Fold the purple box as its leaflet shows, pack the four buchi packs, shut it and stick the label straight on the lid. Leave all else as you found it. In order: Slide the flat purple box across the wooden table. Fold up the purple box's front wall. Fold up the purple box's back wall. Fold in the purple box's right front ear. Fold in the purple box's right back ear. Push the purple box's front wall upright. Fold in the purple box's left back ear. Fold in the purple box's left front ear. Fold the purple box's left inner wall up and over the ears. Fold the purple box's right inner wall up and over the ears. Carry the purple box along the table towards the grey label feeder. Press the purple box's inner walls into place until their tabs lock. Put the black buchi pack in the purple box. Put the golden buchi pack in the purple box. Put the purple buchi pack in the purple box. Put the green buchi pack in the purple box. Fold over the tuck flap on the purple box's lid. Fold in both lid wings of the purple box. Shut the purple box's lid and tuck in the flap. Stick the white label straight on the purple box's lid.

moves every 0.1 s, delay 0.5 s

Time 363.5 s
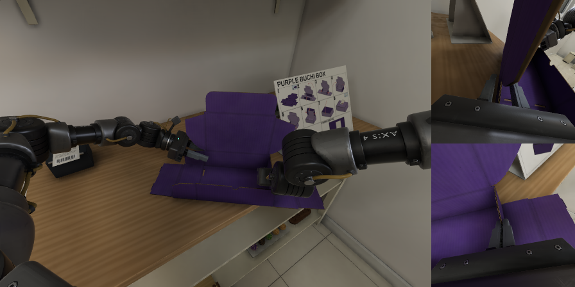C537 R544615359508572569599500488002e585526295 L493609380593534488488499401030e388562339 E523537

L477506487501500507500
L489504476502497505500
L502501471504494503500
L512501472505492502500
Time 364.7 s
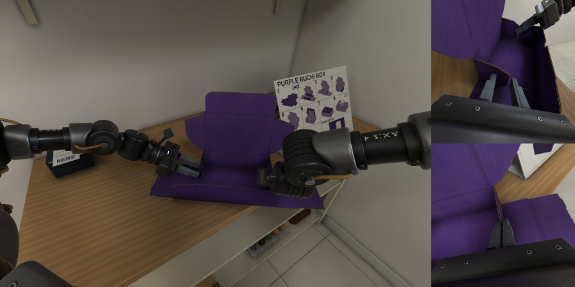C537 R544615359508572569599500488002e586526295 L487614365585552505501508400031e376557329 E523537

R500501500 L506500511
L497499503
L479498496
L462496494
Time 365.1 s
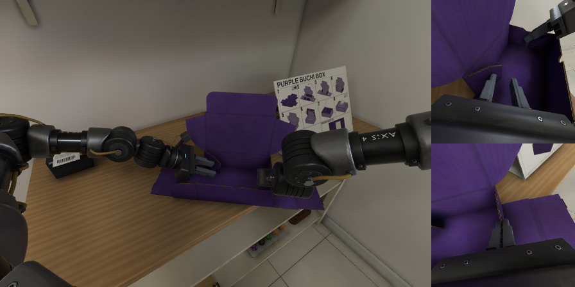C537 R544615359509572569599500488002e585526295 L500615370584550521514516402030e385559336 E523537

L452494497
L452492499499501500500
L459494497497505503500
L470497495495507504500
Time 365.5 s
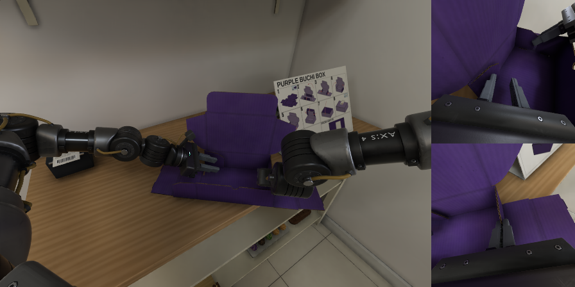C537 R544615359509572569599500488002e585526295 L500614372583550524517518403030e386560337 E523537

L484499497
hold
L501500500500500501500
L501500500
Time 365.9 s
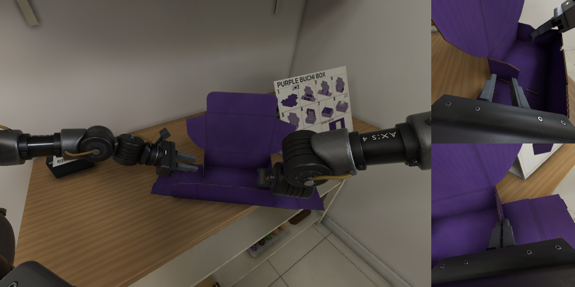C537 R545615359508572569599500488002e585526295 L481612371583551523516517403030e373558326 E523537

hold
L498501498499502501500
L491501494496507505500
L484501489493511508500
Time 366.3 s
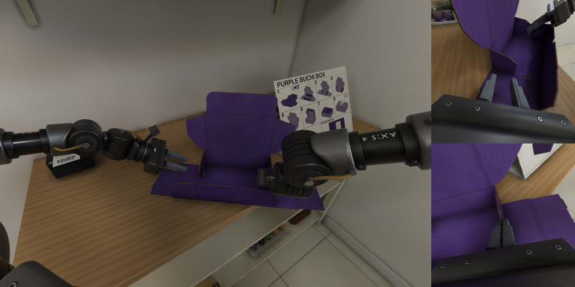C537 R544615359508572569599500488002e585526295 L474611370582554517510514402030e369556321 E523537

L481501485491512509500
L482501480492511508500
L485501470494508506500
L490502461496505504500
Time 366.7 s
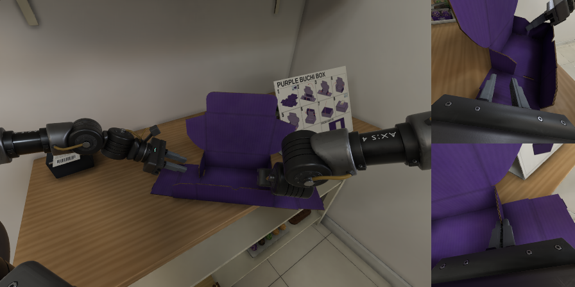C537 R544615359508572569599500488002e585526295 L474612369582556514508513401030e369556322 E523537

L496503457
L505503462
L519503477500501500500
Re498500500 L527503496e515496519
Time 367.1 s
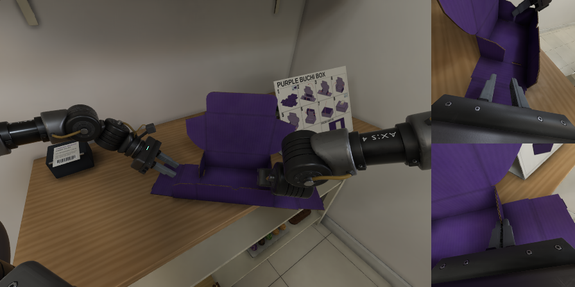C537 R544615359508572569599500488002e585526295 L466612362576565495491503400030e369553322 E523537

L523503514500500502500
L515501524500500504500
L514500527500500506500
L519500527501500507500
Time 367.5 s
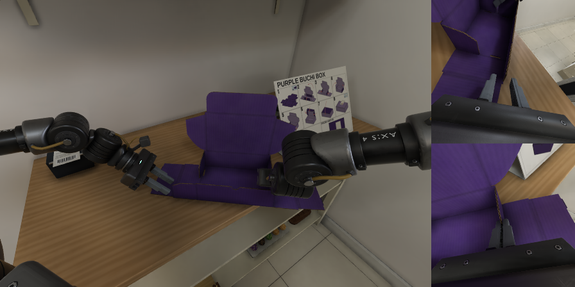C537 R545615359508572569599500488002e585526295 L468613346574567492488500401030e365554317 E523537

L526500521501500507500
L531500513500500507500
L534499503500501506500
L535500494499501505500
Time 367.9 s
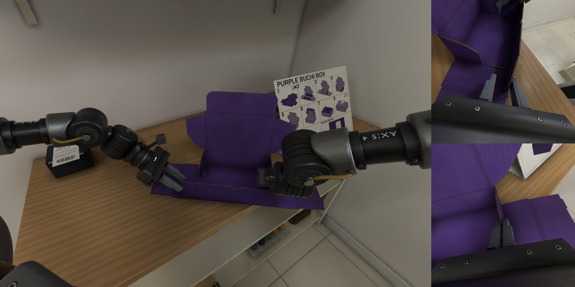C537 R545615359509572569599500487002e585526295 L475613353570571491488500401031e374551327 E523537

L527500485498501505500e527490516
L520501480498501504500
L514500478499501503500
L508500481499501503500
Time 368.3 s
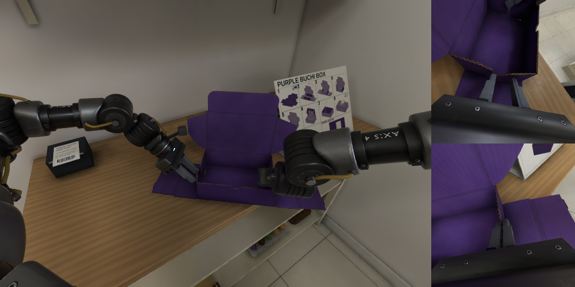C537 R545615359508572569599500488002e585526295 L487613359562578490486498401031e388547339 E523537

L503500489
L498500498
L485499506
L472498511
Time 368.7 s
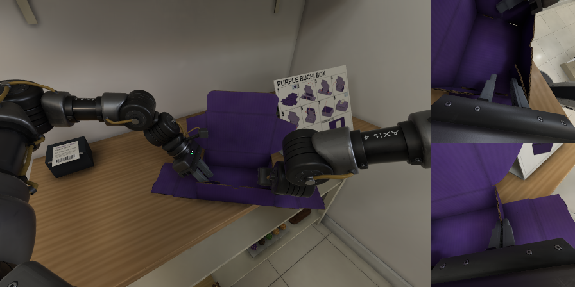C537 R544614359508572569599500488002e585525295 L496613352557581487485495401030e397544344 E523537

L465496512
L462494510
L461493507
L465494505
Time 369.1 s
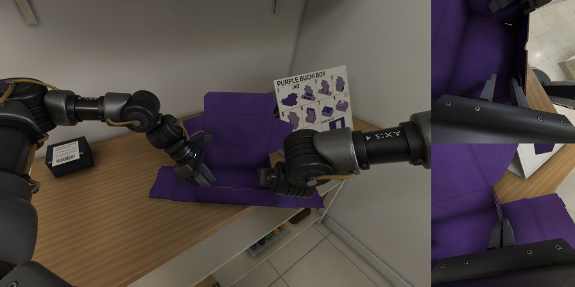C537 R544614358507572569599500489003e585525295 L495613350556582487484495401030e396544343 E523537

L480496503
hold
L501500501
hold
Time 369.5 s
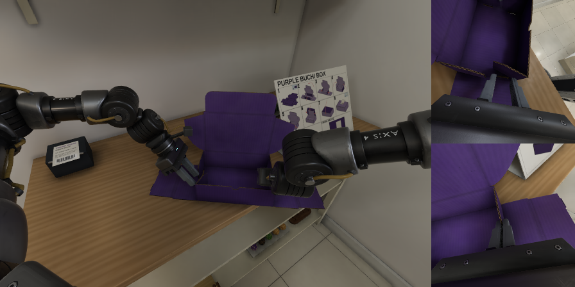C537 R544614359508572569599500488002e585525295 L479611354556582487484495401030e385544336 E523537

hold
R499501503500501501500 L499500501499499499470
R494501519500501506500 L494499503495492497500
R489500533501501510500 L488498505491483495500e482506484
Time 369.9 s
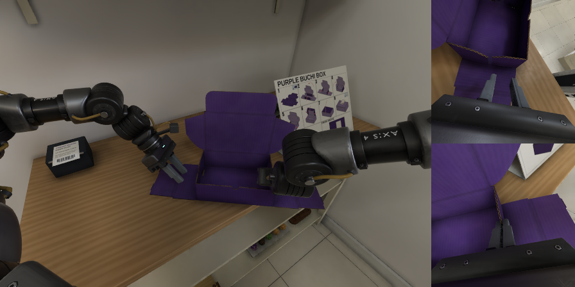C537 R544614359508572569599500488002e585525295 L474610355556582487484495401030e381544333 E523537

R491500526501500508500 L484498507489479494500e477507479
L483498508489478494500e477508478
L483497507488478494500
L484496507488479494500
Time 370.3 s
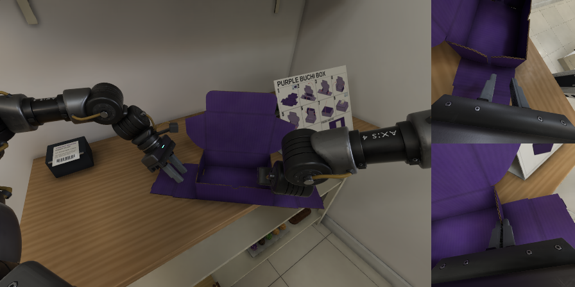C537 R543614362507572569599503487002e585527295 L473609356558580487489492401029e379545332 E523537

L484497507488479494500
L483498507489479494500
L483497508489478494500
L483497508489478494500
